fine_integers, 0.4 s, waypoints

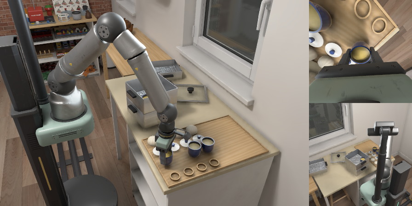R 382 -346 49, 0 0 -100, -70 -71 0, 58. Base. Camera 52 -1066 837, 30 78 -55, 93 -37 -1
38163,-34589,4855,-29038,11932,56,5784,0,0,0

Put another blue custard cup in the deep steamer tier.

39225,-31961,12408,-29097,11804,10,5178,-1,1,0
